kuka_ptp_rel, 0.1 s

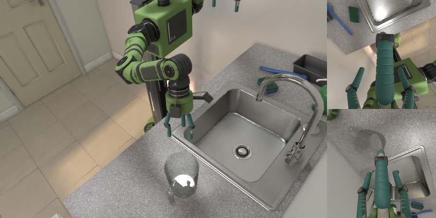R joints 97 55 -66 60 -114 109 -88, 546 -501 1147, 14 -19 -97, -99 3 -15, 67. L joints 149 -2 -118 53 153 -108 49, 413 -8 1347, 0 0 -100, 0 -100 0, 102. Torso joints 757. Camera 866 -848 1757, -52 46 -72, 74 66 -11

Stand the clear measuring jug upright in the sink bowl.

R: PTP_REL {A1 -1.22, A2 0.52, A3 -0.24, A4 -0.87, A5 0.24, A6 -1.22, A7 -0.93}
L: PTP_REL {A1 0.03, A2 0.06, A3 0.01, A4 0.09, A5 0.00, A6 0.03, A7 0.02}
